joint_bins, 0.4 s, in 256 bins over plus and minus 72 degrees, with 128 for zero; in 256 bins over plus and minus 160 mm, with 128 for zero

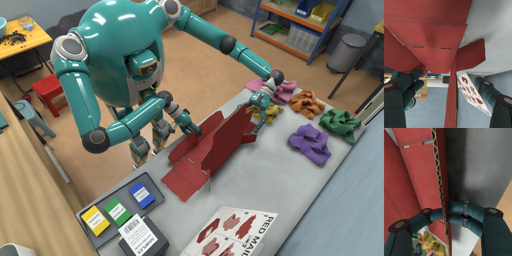R joints 67 36 -75 118 23 -77 -87, 443 15 815, 56 27 -78, -81 -1 -58, 2, tips 0 -12 130, 12 7 131, -12 7 131. L joints 58 46 -30 60 -69 78 9, 581 180 879, 4 -82 -57, 100 4 1, 94, tips 0 58 146, 12 -53 147, -12 -53 147. Torso joints 464. Base. Camera 823 -435 1633, -41 45 -79, 72 69 2

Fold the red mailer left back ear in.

135 129 137 120 166 129 118 0 128 134 124 128 123 125 128 124 125 137 124 123 113 126 134 128 201 128 126 127 128 127 128 128 127 128 128 128 128 128
